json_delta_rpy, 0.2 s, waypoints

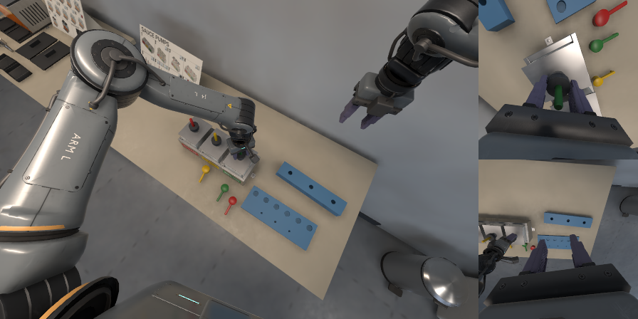R 570 -180 460, 1 0 -100, -2 -100 0, 46. L 497 109 172, 0 0 -100, -64 77 0, 43. Base. Head 19 69. Camera 213 18 867, 35 12 -93, 32 -95 0

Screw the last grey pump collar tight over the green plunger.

{"right": {"position": {"x": -0.4, "y": 0.0, "z": -0.3}}, "left": {"position": {"x": -1.3, "y": 0.6, "z": -3.0}, "grip": 0.62}, "base": {"forward": 0.0, "left": -0.1, "turn_left": 0.0}, "head": {"pan": -0.1, "tilt": -0.1}}
